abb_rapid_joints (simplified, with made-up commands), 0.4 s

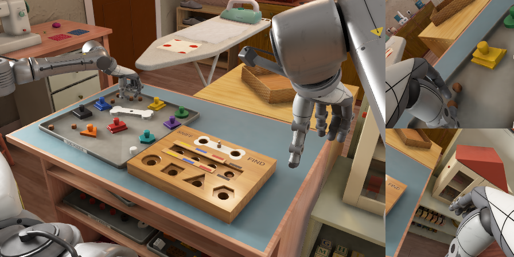R joints 90 92 -54 108 -87 85 -140, 529 -320 292, 0 0 -100, 100 0 0, 104, tips 9 -10 133, 25 112 135, 7 113 135, -11 113 131. L joints 55 73 -51 78 83 -49 6, 751 536 18, 5 -1 -100, -98 18 -5, 7, tips 17 -34 122, 18 -67 123, 7 -47 80, -11 -43 71. Torso joints 543. Camera 33 -536 611, 61 61 -50, 71 -70 1
T_ROB_R: MoveAbsJ [89.8,92.1,-53.7,108.0,-87.4,85.0,-140.0], v10, fine, tool0;
T_ROB_R: g_MoveTo 103.7;
T_ROB_R: Set_thumb [8.8,-10.0,133.1];
T_ROB_R: Set_index [24.9,112.2,134.9];
T_ROB_R: Set_middle [6.5,112.7,135.3];
T_ROB_R: Set_ring [-11.4,113.1,131.3];
T_ROB_L: MoveAbsJ [54.8,73.5,-51.5,77.6,82.9,-49.2,5.7], v10, fine, tool0;
T_ROB_L: g_MoveTo 6.8;
T_ROB_L: Set_thumb [17.0,-34.3,121.9];
T_ROB_L: Set_index [18.4,-67.3,123.3];
T_ROB_L: Set_middle [7.2,-47.3,79.6];
T_ROB_L: Set_ring [-10.7,-43.4,70.9];
Set_torso [543.4];

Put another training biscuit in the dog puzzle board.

T_ROB_L: MoveAbsJ [54.8,73.4,-51.5,77.5,82.9,-49.2,5.7], v10, fine, tool0;
T_ROB_L: g_MoveTo 1.0;
T_ROB_L: Set_thumb [17.3,-38.7,122.6];
T_ROB_L: Set_index [18.5,-62.5,124.2];
T_ROB_L: Set_middle [7.0,-47.2,80.5];
T_ROB_L: Set_ring [-10.7,-43.4,71.0];
